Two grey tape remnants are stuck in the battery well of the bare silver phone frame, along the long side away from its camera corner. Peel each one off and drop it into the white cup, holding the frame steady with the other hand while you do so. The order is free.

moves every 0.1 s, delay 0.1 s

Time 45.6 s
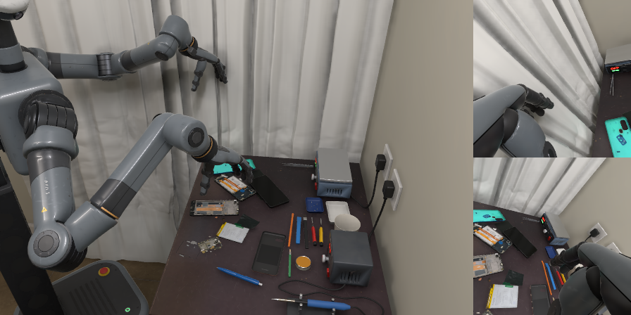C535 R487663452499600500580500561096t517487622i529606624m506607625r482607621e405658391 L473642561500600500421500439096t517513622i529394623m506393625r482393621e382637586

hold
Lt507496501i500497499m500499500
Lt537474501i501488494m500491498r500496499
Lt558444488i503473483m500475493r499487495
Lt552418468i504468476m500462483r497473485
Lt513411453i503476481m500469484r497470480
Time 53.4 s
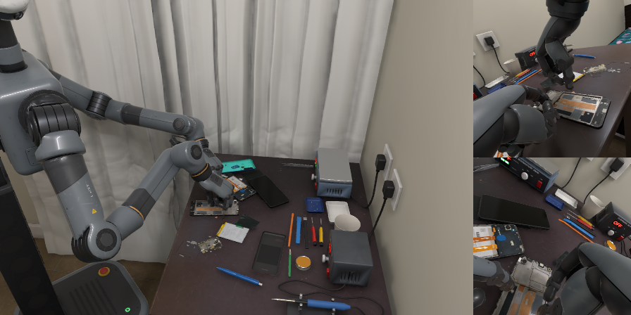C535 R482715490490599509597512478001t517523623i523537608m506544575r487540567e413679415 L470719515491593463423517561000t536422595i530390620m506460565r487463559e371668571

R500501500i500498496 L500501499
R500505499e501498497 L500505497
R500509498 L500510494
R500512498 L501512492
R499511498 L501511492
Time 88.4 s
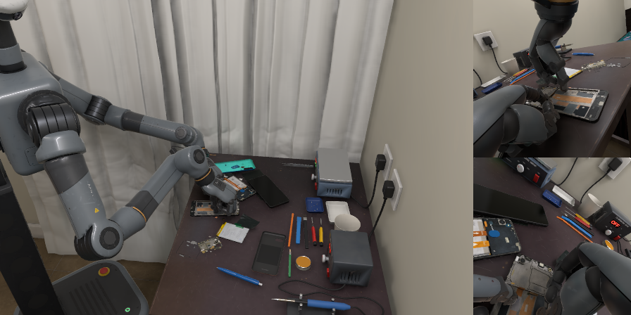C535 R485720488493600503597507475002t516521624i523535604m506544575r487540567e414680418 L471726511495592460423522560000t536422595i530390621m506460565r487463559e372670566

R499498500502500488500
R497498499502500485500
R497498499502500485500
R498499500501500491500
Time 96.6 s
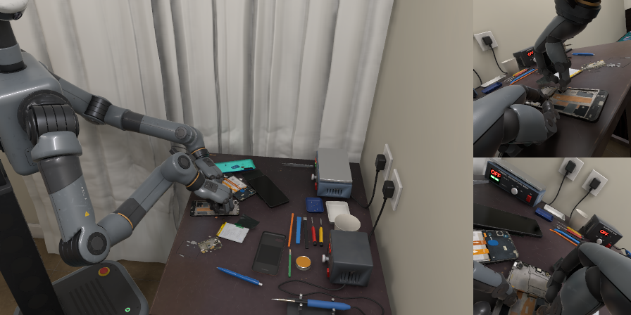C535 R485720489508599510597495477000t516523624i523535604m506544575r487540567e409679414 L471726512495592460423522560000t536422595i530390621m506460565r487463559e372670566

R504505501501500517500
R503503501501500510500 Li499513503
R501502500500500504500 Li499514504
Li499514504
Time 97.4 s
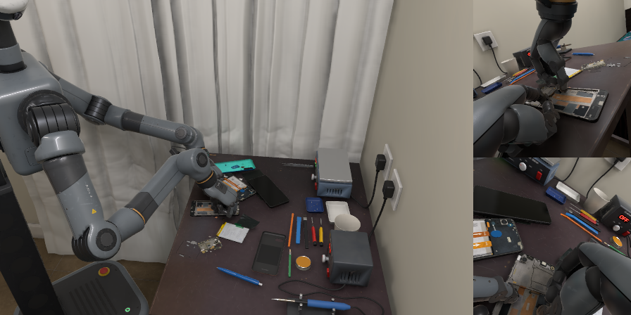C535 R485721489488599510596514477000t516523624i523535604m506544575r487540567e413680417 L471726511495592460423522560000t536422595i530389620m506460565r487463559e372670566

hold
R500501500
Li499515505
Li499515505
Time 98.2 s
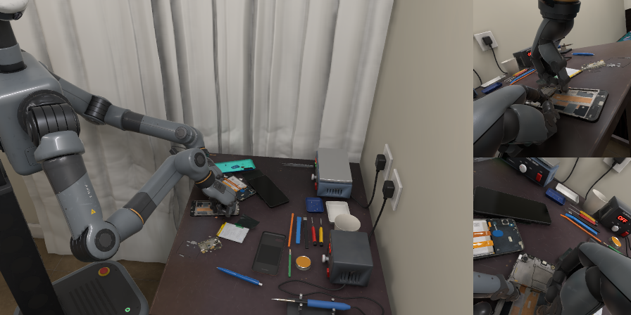C535 R484721489493599509597509477000t516523624i523535604m506544575r487540567e411680415 L471726511495592460423522560000t536422595i530390621m506460565r487463559e372670566

R500498501497500487500
R500498501497500488500e497498494
R501498501497500488500
R501500500498500492500
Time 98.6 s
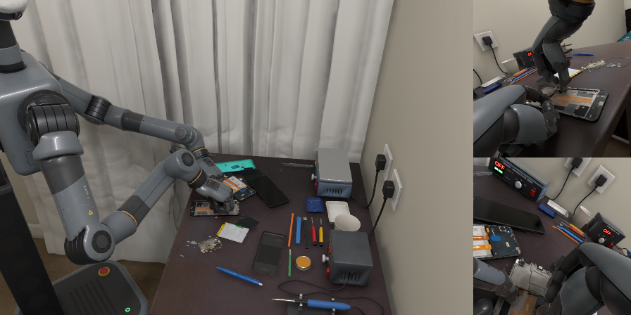C535 R484719489512599504597489477000t516523624i523535604m506544575r487540567e410679413 L471726511495592460423522560000t536422595i530390621m506460565r487463559e372670566

hold
R501501500
hold
Rt500491500i501517515
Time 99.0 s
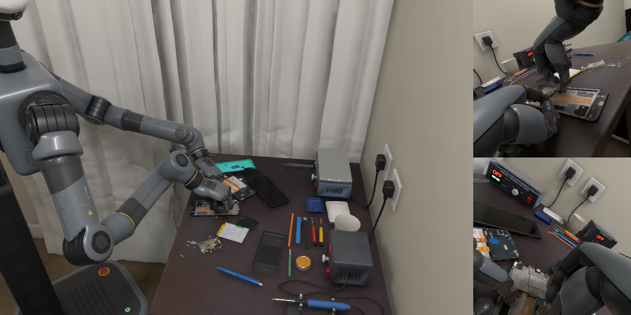C535 R485719489517598503596484477000t516523624i523535604m506544575r487540567e409679413 L471726511495592460423522560000t536422595i530390621m506460565r487463559e372670566

R500501500t500497500i502529521
R499501500t501500500
R498502501t500502500
R498502501
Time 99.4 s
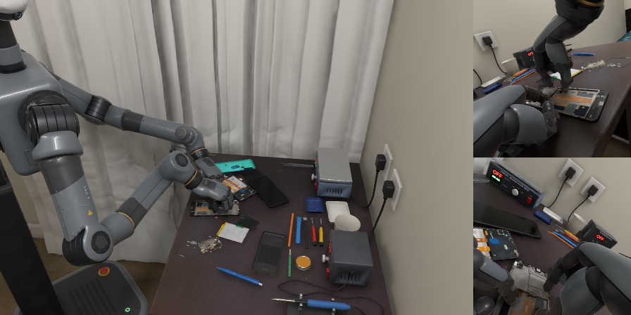C535 R484719489517598503596484477017t517520624i525562625m506544575r487540567e409679413 L471726511495592460423522560000t536422595i530390621m506460565r487463559e372670566

Rt500501500
Rt500503500
Rt500506500
Rt500503499i500499499
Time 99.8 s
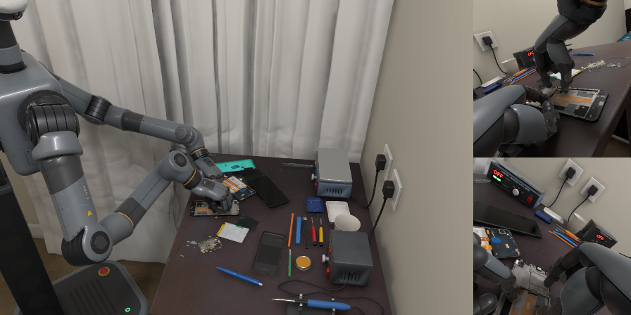C535 R483719489517598503596484477015t517522624i525564625m506544575r487540567e409679413 L471726511495592460423522560000t536422595i530390621m506460565r487463559e372670566

Rt500505500i500501500
R502500500i500501500
hold
R502500500t500501500
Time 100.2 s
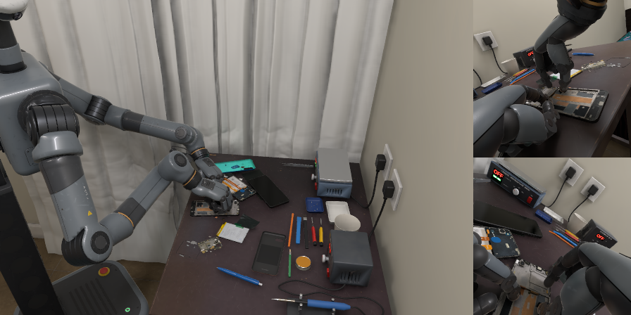C535 R483719489517598503596484477010t517527624i525564625m506544575r487540567e409679413 L471726511495592460423522560000t536422595i530390621m506460565r487463559e372670566

hold
hold
R499501501t500504500i500496500 Li499514503
R497501501500501501500t500506500i500494500
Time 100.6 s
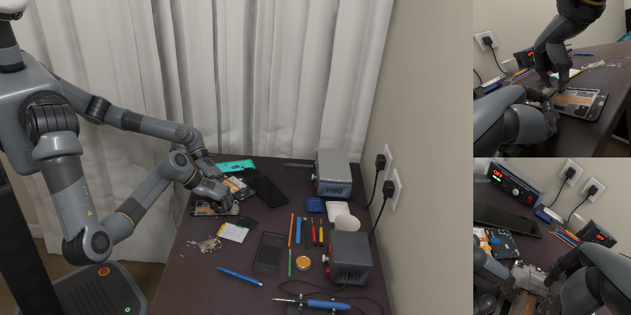C535 R484719489517598503596484477010t517528624i525565625m506544575r487540567e409679413 L471726511495592460423522560000t536422595i530390621m506460565r487463559e372670566

R496502501
R497502501t500506500i500495500 Li499515504
R497502501500501500500t500506498i499493498m500500499 Li499516504
R497501501t500502500i500498500
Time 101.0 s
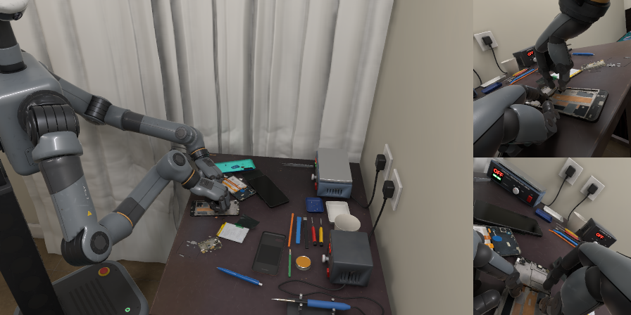C535 R482719489517599503596485476000t517535624i524558625m506544575r487540567e408680414 L471726511495592460423522560000t536422595i530390620m506460565r487463559e372670566

R498501501 Li499517505
Li499517505
R501501500m500500501 Li499517505
Li499516505
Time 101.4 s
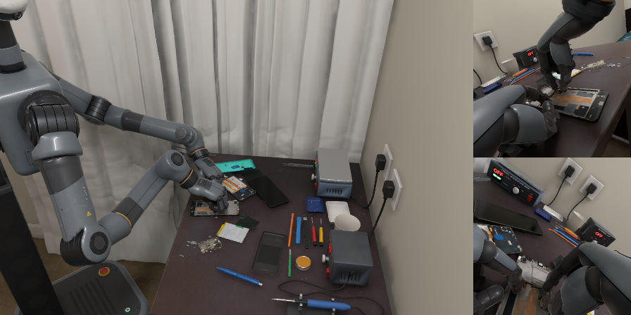C535 R481719490517599503596484476000t517536624i524557625m506544574r487540567e407680414 L471726511495592460423522560000t536422595i530390620m506460565r487463559e372670566

R501501500500501501500 Li499516505
R501501500501503504500t500501500
R502502499502506506500 Li499516504
R502502499503507508500 Li499516504
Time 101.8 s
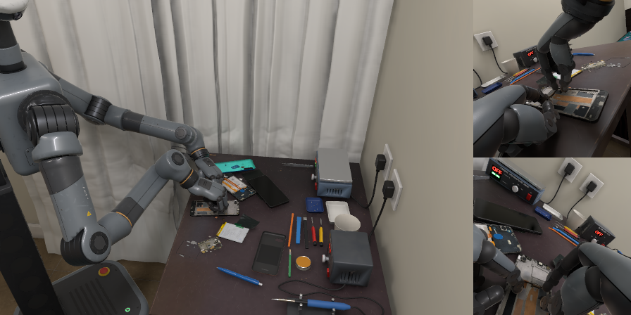C535 R481719489513599504595488473000t517536624i524557625m506544575r487540567e407681416 L471726511495592460423522560000t536422595i530390621m506460565r487463559e372670566

R501502499502507508500 Li499516504
R501501500501504505500
Li499515504
Li499515504
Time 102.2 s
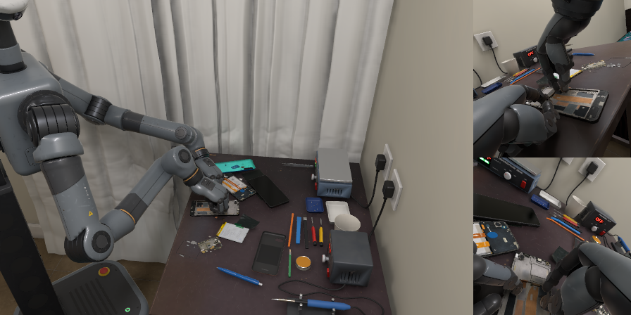C535 R480720489505600506594497465000t517537624i524557625m506544575r487540567e408683418 L471726511495592460423522560000t536422595i529390621m506460565r487463559e372670566

Li499515504
Li499515504
Li499515504
R501502500 Li499515504
